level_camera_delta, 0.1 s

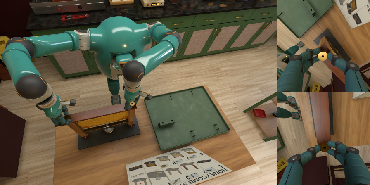R -288 574 220, 1 100 0, 21 0 -98, 17, tips 0 -17 145, 12 18 146, -12 16 146. L 0 576 293, -1 100 0, -46 0 -89, 17, tips 0 17 145, 12 -17 146, -12 -17 146. Base. Camera 1742, 5 85 53, 100 -6 0

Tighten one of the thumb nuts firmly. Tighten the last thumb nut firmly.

R501500501501555500485t500521490i500482493m500484494 L499500500499558499485t500472484i500522490m500524490 B500500500
